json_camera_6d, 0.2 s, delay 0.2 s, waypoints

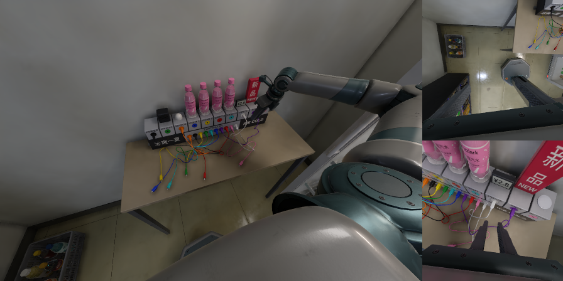R 245 -134 778, -17 39 90, 85 -41 34, 27. L -583 97 152, 8 71 70, 88 -38 28, 128. Base. Head -27 50. Camera 684, 0 -65 -76
{"right": {"position": [0.245, -0.134, 0.778], "rotation": [-0.506, -0.821, 0.264, 0.846, -0.412, 0.338], "gripper": 0.027}, "left": {"position": [-0.583, 0.097, 0.152], "rotation": [-0.465, -0.595, 0.656, 0.882, -0.380, 0.280], "gripper": 0.128}, "base": [0.000, 0.000, 0.000], "head": [-0.465, 0.867]}

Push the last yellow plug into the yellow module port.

{"right": {"position": [0.135, -0.066, 0.734], "rotation": [-0.879, -0.476, -0.026, 0.366, -0.709, 0.602], "gripper": 0.027}, "left": {"position": [-0.584, 0.097, 0.153], "rotation": [-0.465, -0.594, 0.656, 0.882, -0.381, 0.279], "gripper": 0.128}, "base": [0.000, 0.000, 0.000], "head": [-0.459, 0.867]}
